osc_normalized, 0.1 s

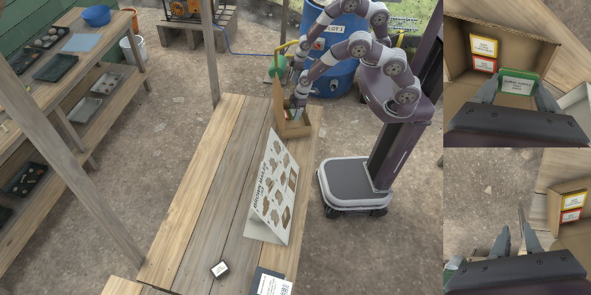R 475 -221 138, 20 0 -98, -1 100 0, 30. L 509 63 121, 17 2 -99, -11 99 0, 71. Base. Camera 800 1260 1288, 6 -65 -76, -100 0 -8

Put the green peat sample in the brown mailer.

[0.000, 0.000, 0.000, 0.000, 0.000, 0.000, 0.36, 0.001, -0.005, -0.003, -0.001, 0.000, -0.009, -0.34, 0.000, 0.000, 0.000]
